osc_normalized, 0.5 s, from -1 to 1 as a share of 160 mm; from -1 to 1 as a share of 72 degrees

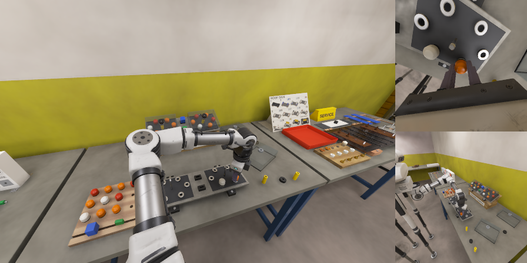R 602 -321 69, 1 1 -100, 64 -77 0, 26. Base. Camera 256 -26 582, 81 -25 -53, -29 -96 0

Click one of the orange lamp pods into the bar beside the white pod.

[-0.002, 0.002, -0.117, -0.003, -0.002, 0.000, 0.70, 0.000, 0.000, 0.000]
